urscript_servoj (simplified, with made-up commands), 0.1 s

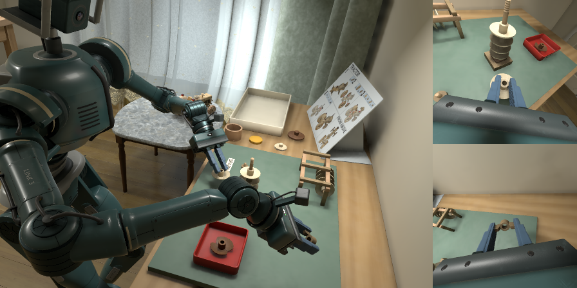R joints 79 50 -76 82 -113 44 -154, 684 -266 1012, 75 24 -61, 24 -97 -9, 37. L joints 34 42 -45 122 -132 55 9, 469 63 931, 52 -62 -59, -76 -65 0, 18. Torso joints 383. Base. Camera 520 -787 1527, -7 85 -51, 99 13 7
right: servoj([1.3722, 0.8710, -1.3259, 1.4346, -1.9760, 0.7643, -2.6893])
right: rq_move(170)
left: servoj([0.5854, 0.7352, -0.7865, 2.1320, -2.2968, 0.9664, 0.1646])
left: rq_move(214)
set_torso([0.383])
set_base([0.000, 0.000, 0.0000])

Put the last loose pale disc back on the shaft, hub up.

right: rq_move(192)
left: servoj([0.6848, 0.7099, -0.7588, 2.1504, -2.2345, 1.0704, 0.1992])
left: rq_move(252)
